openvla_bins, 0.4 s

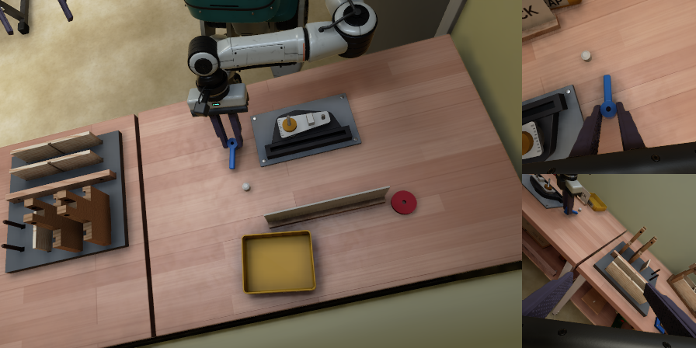R -541 -373 896, 39 90 20, -76 44 -49, 128. L -73 -83 935, 16 59 79, -99 6 15, 27. Base. Camera 867, -14 -33 -93

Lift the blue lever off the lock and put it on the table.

128 128 128 128 128 128 255 128 130 132 128 129 127 93 128 128 128
